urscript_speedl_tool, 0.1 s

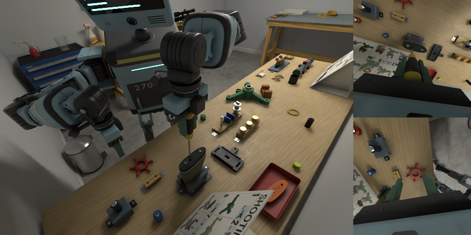R -256 437 364, 0 100 0, -64 0 77, 52. L 3 313 319, 0 100 0, 70 0 71, 29. Base. Camera 619, -6 65 76, 100 9 0

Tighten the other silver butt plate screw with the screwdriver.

speedl(in_tool([0.000, 0.000, 0.000, 0.00, 0.00, 0.00]), a=5) # right
rq_move(134) # right
speedl(in_tool([0.020, -0.047, 0.001, 0.00, 0.04, -2.16]), a=5) # left
rq_move(254) # left
set_base([0.000, 0.000, 0.00])
